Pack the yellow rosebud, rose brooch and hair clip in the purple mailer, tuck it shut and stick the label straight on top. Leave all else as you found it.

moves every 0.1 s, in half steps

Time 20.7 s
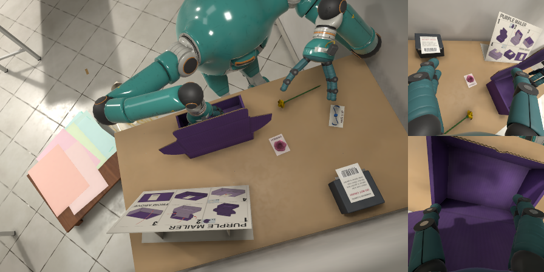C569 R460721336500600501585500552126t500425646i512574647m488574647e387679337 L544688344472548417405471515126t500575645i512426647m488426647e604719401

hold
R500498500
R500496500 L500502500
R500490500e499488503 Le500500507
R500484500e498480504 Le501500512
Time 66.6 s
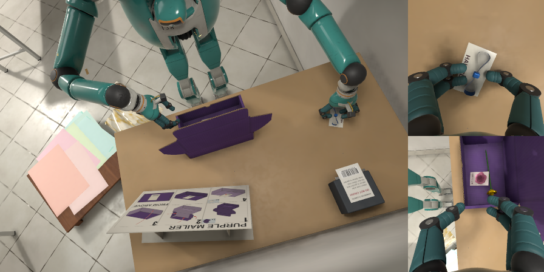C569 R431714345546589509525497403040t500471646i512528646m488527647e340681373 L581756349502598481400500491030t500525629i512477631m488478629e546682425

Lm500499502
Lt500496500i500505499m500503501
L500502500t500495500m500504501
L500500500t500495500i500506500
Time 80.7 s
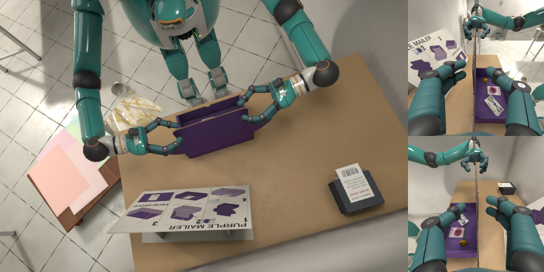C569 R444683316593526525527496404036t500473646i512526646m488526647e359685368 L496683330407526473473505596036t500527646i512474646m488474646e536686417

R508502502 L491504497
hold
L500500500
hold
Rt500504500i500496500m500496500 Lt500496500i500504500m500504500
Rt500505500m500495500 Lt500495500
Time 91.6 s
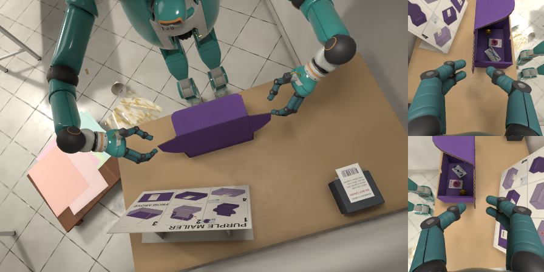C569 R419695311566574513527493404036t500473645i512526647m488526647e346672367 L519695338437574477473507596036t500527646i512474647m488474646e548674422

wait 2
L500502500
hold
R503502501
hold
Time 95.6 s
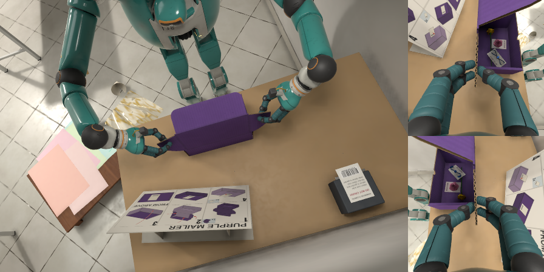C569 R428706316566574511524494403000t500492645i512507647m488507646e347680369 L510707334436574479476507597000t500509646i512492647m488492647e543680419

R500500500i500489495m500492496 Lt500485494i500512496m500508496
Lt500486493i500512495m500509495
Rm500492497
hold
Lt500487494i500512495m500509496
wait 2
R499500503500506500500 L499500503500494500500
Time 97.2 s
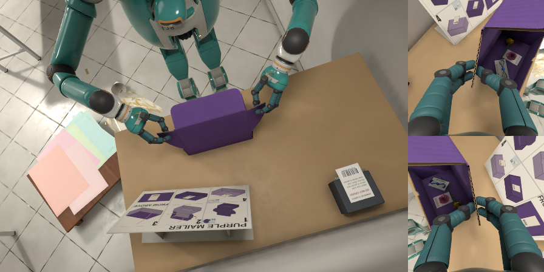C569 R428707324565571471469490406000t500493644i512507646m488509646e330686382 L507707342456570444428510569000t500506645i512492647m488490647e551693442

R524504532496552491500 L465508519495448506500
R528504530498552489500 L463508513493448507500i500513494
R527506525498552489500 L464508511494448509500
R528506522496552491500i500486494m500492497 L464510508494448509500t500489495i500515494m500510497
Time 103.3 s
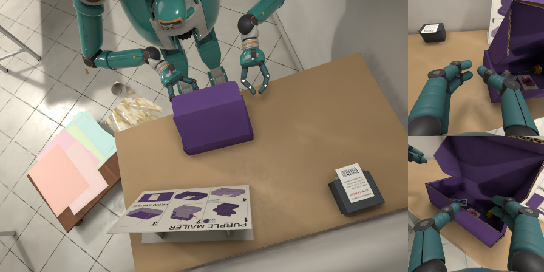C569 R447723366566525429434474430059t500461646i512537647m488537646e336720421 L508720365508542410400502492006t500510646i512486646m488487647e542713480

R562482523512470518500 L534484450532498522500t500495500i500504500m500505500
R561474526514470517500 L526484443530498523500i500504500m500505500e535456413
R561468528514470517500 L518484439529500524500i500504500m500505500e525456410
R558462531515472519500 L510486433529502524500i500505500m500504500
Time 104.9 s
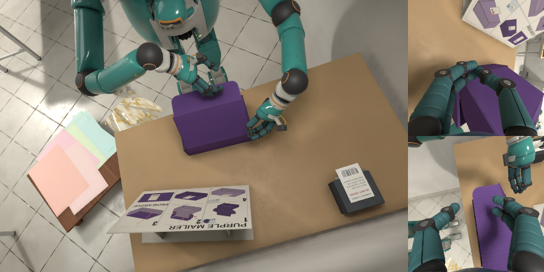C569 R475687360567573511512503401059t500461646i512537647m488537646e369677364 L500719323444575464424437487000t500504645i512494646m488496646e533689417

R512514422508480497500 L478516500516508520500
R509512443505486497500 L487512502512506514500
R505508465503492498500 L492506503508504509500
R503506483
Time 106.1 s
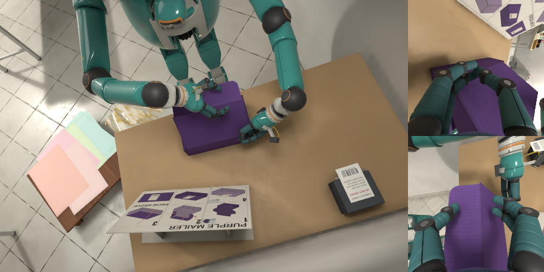C569 R477692346566571525522513403059t500461646i512537647m488537646e376677363 L491727321433570475431429484000t500504645i512494646m488496646e526687411

R502530503501504502500 L455544485500504500500
R500530507492504498500 L457542486
R497530514481502496500 L463538492500502500500
R495530521469500494500 L471530493
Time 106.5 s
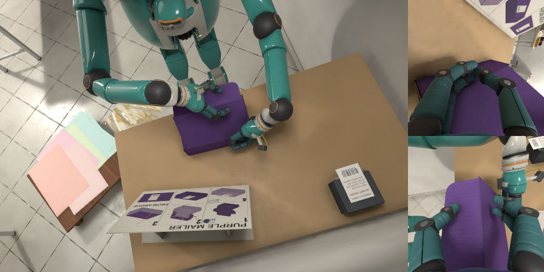C569 R477698348568571517520504402059t500461646i512537647m488537646e373681365 L483735319432570477431429486000t500504645i512494646m488496646e518688407

R495532525464500493500 L479522495
R494534523465500492500 L483516497
R495536521467500494500 L489510498
R496536515469500494500 L494506499
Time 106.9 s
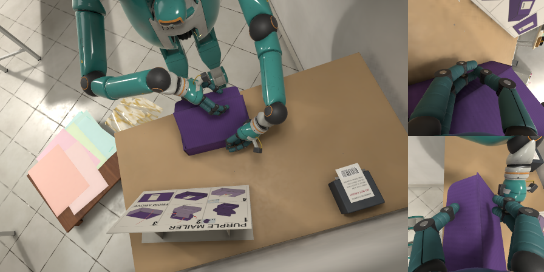C569 R476705353572570499520479404060t500460646i512537647m488537646e366687368 L480738318433570477431429486000t500504645i512494646m488496646e515688406

R500538507475500495500
R500542500481500496500t500501500
R501548497484498499500
R501550497487500499500
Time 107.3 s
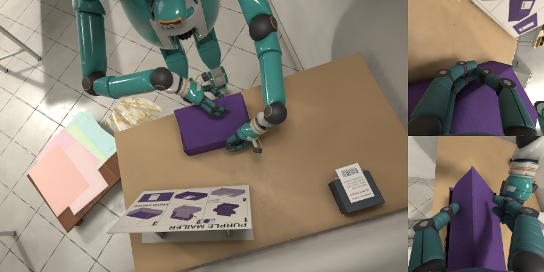C569 R476714353574567490519465408060t500460645i512537647m488537646e362693372 L479738318433570477431429486000t500504645i512494646m488496646e515688406

R500552500492500498500
R498552504492500498500
R497546507
R497542507496502501500t500502500
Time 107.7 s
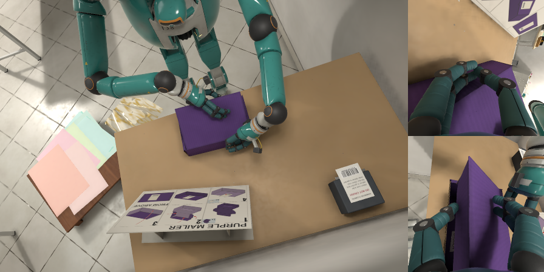C569 R476723355575565487519460410063t500459646i512537647m488540646e360699377 L479738318433570477431429486000t500504645i512494646m488496646e515688406

R498532504496502501500
R498526501i500498500
Rt500508499i500495499m500493500
Rt500512498i500492499m500490500
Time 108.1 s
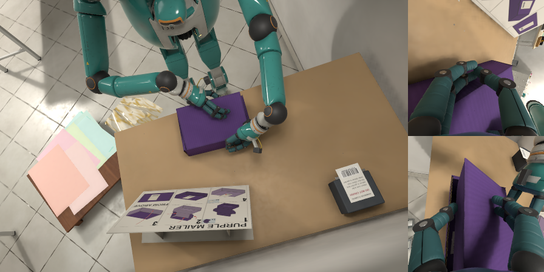C569 R476726356575564484518457411062t500459646i512535646m488542646e360701379 L479738318432570477431429486000t500504645i512494646m488496646e514688406

Rt500514498i500492499m500488500
Rt500511499i500496500m500490500
Rt500505499i500501500m500492500
Rt500501500i500504500m500494500
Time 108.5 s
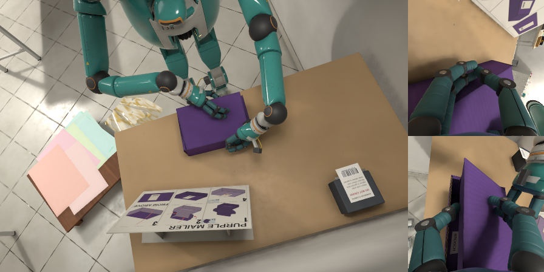C569 R476726356575564484518457412055t500463645i512530646m488541646e360701379 L479738318432570477431429486000t500504645i512494646m488496646e514688406

R499508496507500503500i500502500m500496500
R499508496509500503500t500501500i500499500m500499500
R499506498514500503500t500501500m500501500
R499506498521502505500t500500499i500501500m500502500
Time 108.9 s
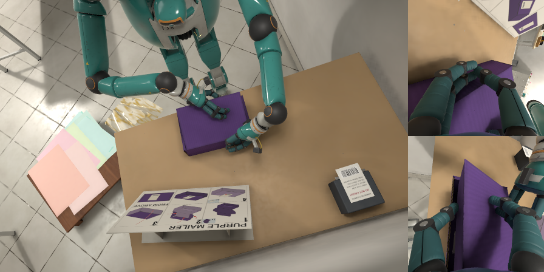C569 R476726356575566488519462410061t500459646i512531646m488545645e360701378 L479738318432570477431429486000t500504645i512494646m488496646e514688406

R499506498526502506500t500499500i500503500m500502501
R498506501529500507500t500498500i500507500m500502501
R497508502529500507500t500490500i500518501m500510501
R498508504525500505500t500486500i500519501m500513501
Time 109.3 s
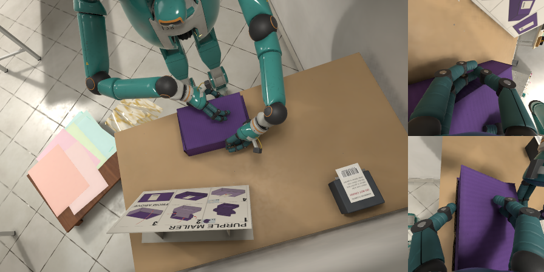C569 R475726357572570500520479404080t500452646i512543647m488555646e362699376 L479738318432570477431429486000t500504645i512494646m488496646e514688406

R498512508522502504500t500490500m500511500
R498512508517500503500t500497500m500506500
R498514508515500504500
R497516507512500504500m500499501
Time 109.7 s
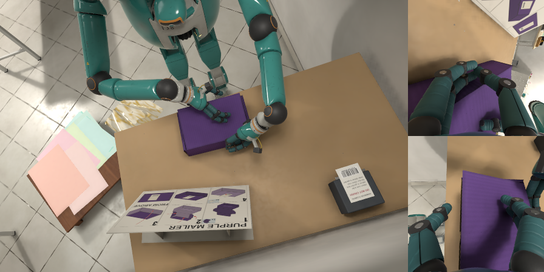C569 R475728359571571506520488403096t500446646i512552647m488565646e363699376 L479738318433570477431429486000t500504645i512494646m488496646e515688406

R497516507512500504500m500496501
R497516507512500504500m500494502
R497514507511502502500m500492502
R497514507511502502500m500490502
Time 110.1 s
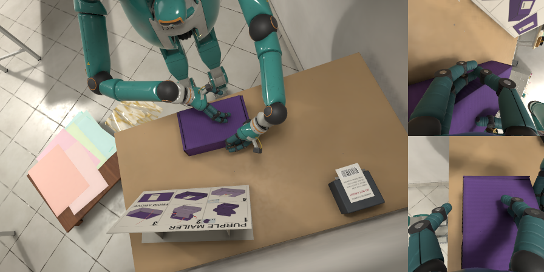C569 R475730360570571509520492402096t500446646i512552647m488567645e363699377 L479738318433570477431429486000t500504645i512494646m488496646e515688406

R497512507m500488502
R499510506507500503500m500487502
R501508504507500503500m500487502
Rm500487502
Rm500485502
Rm500485502
Rm500484502
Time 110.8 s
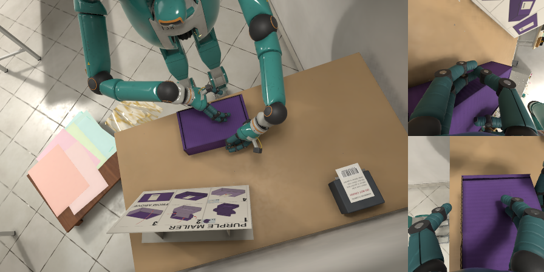C569 R475730361570571510520494402094t500446646i512552647m488562646e363700377 L479738318433570477431429486000t500504645i512494646m488496646e515688406

Rm500484502
Rm500484502
R498510504m500484502
R496504505t500502500i500496500m500489501 L504494499t500500499i500499500m500501499
R493492505t500503500m500492501 L513486501t500508500i500493500m500493500
R489474495i500496500 L528474505t500516501i500486501m500487500
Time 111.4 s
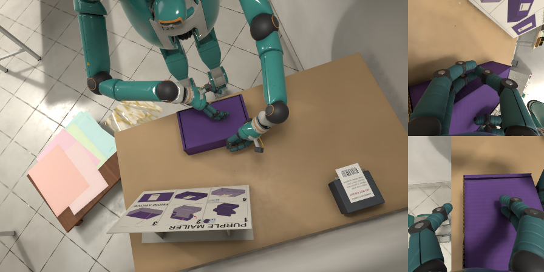C569 R474729361569571511520495402086t500448646i512549647m488554647e363699377 L481736319433570477431429486000t500508645i512491646m488493646e516688406

R483452483504504502500i500496500m500494500e488472482 L543462509499500498500t500518501i500485501m500482501
R477442467503510501500t500501500i500495500e482464478 L560454512497502495500
R470446450501516502500t500502500m500495500 L573456518492506491500i500494500m500492500
R465454432502522503500t500503500i500495500m500495500 L581464522486510487500
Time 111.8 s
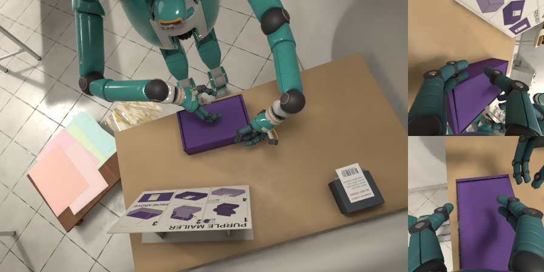C569 R468718352569572505511496401080t500449646i512545647m488549647e359693373 L495727322436572475427432491029t500524646i512478647m488478647e525687410

R461464415502528503500t500504500i500495500m500495500 L587474525483512483500
R460476414502530503500t500504500i500495500m500495500 L589486526480514478500
R461480422501526502500t500504500i500495500m500495500 L589492526479516476500
R469486441501520502500t500503500i500495500m500495500 L586492526479518476500e553490539
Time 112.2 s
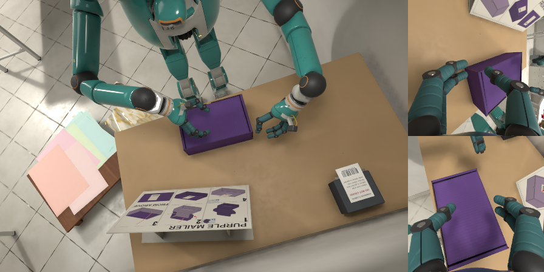C569 R460712335568573493492498400069t500454646i512539647m488543647e356688371 L514724327445578470417445508030t500524646i512477647m488477647e536687417

R479492459501516502500t500503500i500495500m500495500 L586492526477516474500e552490540
R489496476t500505500i500495500m500495500 L583492525479516473500
Ri500495500m500495500 L580490525479516473500
Rt500505500i500495500m500495500 L577494524479516473500
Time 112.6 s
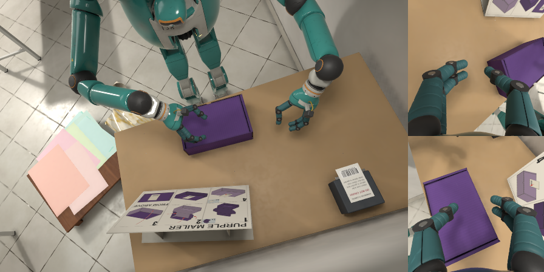C569 R458711330567574490487498401059t500459646i512533647m488537647e355686370 L532722333458583463410466526030t500524646i512477647m488477647e546685426

Rt500505500i500495500m500495500 L575496524479516473500
Rt500505500i500495500m500495500 L574494522479516473500
Rt500505500i500494500m500495500 L572494521481514472500
Rt500505500i500494500m500495500 L569494518481514472500
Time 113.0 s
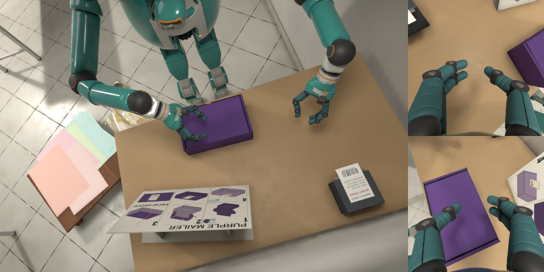C569 R458711330567574490487498401047t500465646i512527647m488531647e355686370 L548720338471584455409490540030t500524646i512477647m488477647e553684435

Rt500505500i500494500m500495500 L563494517481514472500
Rt500505500i500494500m500495500 L561496518482514471500
Rt500505500i500494500m500495500 L560496517482514471500
Rt500505500i500494500m500495500 L556496515482514471500
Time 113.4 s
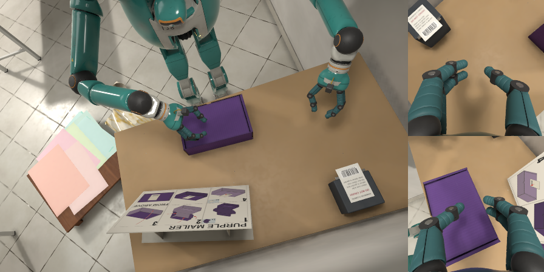C569 R458711330567574490487498401035t500471646i512520647m488526647e355686370 L562719341484583446414515549030t500524646i512477647m488477647e557683444

Rt500505500i500494500m500495500 L552498515484514470500
Rt500505500i500494500m500495500 L548498513483512468500
Rt500505500i500494500m500495500 L544498511483512468500
Rt500505500i500494500m500495500 L541498510483512468500
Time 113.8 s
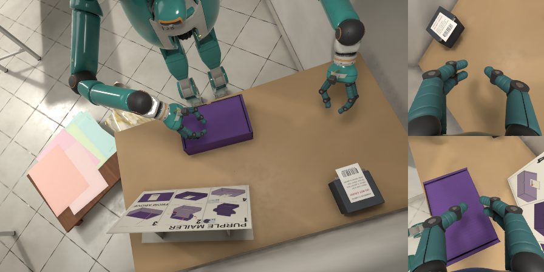C569 R458711330567574490487498401022t500477646i512513647m488520647e355686370 L572718344497578437426541554030t500524646i512477647m488477647e560683452

Rt500505500i500494500m500495500 L538498510484512470500
Rt500505500i500494500m500495500 L535500508486510469500
R499500498500502500500t500505500i500494500m500495500 L531502506485510467500e508498533
Rt500505500m500495500 L525502505485510467500
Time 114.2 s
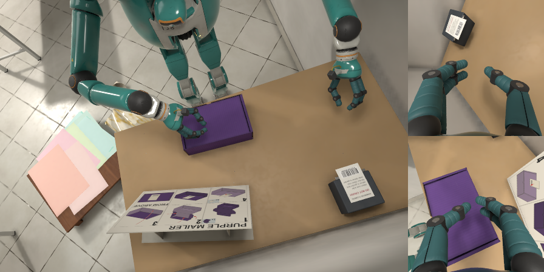C569 R458711330567574489486498401010t500483646i512506647m488514647e355686370 L580718345510570429443563553030t500524646i512477647m488477647e562683460

Rt500505500i500497499m500495500 L519502504485510467500
Rt500505500m500495500 L516502501486508466500
Rt500505500m500495500 L512502499486508466500
Rt500505500m500495500 L508504497486506469500
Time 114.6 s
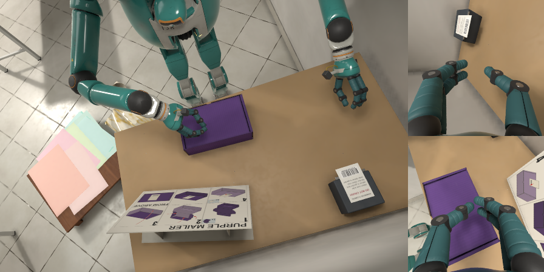C569 R458711330567574489486498401000t500489646i512504646m488508647e355686370 L583718345521558421465580549030t500524646i512477647m488477647e562685465

Rt500505500m500495500 L503504498488506472500
Rt500505500 L502502499492504478500
Rt500503498i500497499m500497498 L501500497494502485500
Rt500507496i500494498m500494497 L502502499496502491500
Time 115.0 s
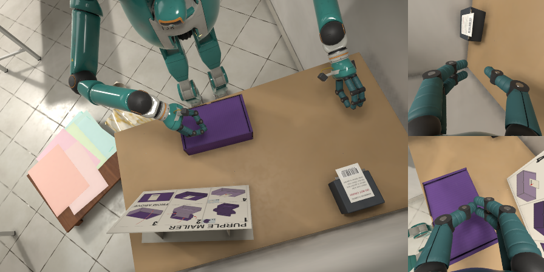C569 R458711330567574489486498401000t500493645i512504646m488504646e355686370 L583718345527550418478586545030t500524646i512477647m488477647e561689467

Rt500511494i500491496m500491496
Rt500509496i500493497m500493497
Rt500501500i500499500m500499500
hold
B500502498
B500507492
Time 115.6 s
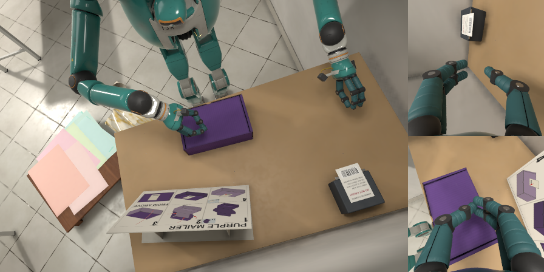C569 R458711330567574489486498401000t500494645i512503646m488503646e355686370 L583718345527549417479587545030t500524646i512477647m488477647e561689468

R501500502 B500514483
B500521474
L503502501 B500527467
B500531462
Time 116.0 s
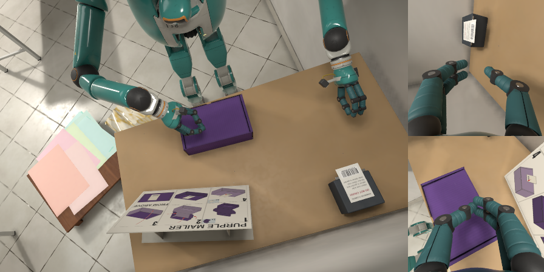C569 R457711331566574484479498402000t500494645i512503646m488503646e356686378 L583718336521550416483587547030t500524646i512477647m488477647e568689460

B499533460
B499533460
B500532461
B500528465
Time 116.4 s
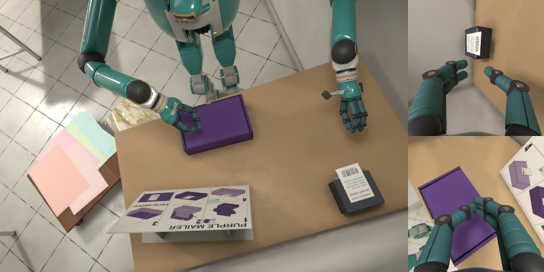C569 R455711333563574477467498406000t500494645i512503646m488503646e360686391 L580718323511549414488587548030t500524646i512477647m488477647e581689448

B500523471
B500517480
B500509489
hold
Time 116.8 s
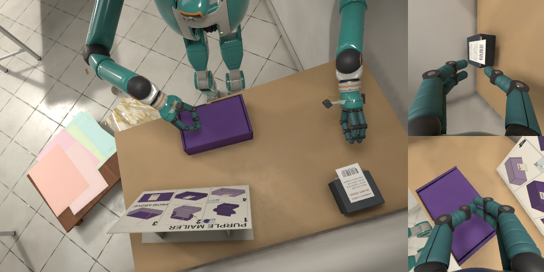C569 R454711333562574473461498408000t500494645i512503646m488503646e363686398 L579718315505550413491587549030t500524646i512477647m488477647e587689440

hold
hold
hold
hold
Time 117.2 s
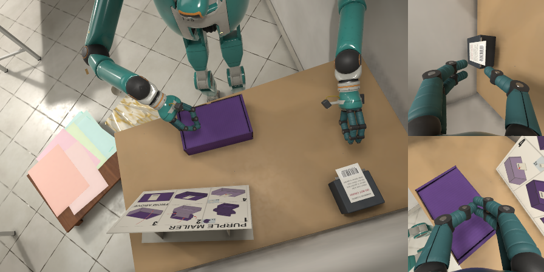C569 R453711333562574473461498408000t500494645i512503646m488503646e363686398 L578718315505550413491587549030t500524646i512477647m488477647e587689440

hold
hold
L499508496496500501500
L499518488490500500500
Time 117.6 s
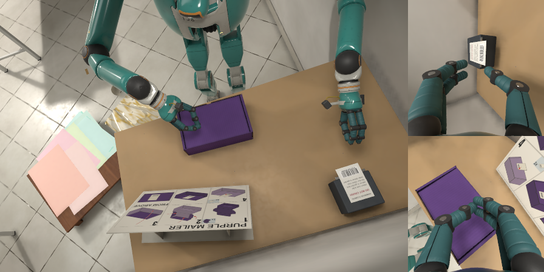C569 R453711333562574473461498408000t500494645i512503646m488503646e363686398 L578719315505548412491588547030t500524646i512477647m488477647e587690440

L498534480483502500500
L500546471478502500500
L499556464476502500500
L498556458473504499500
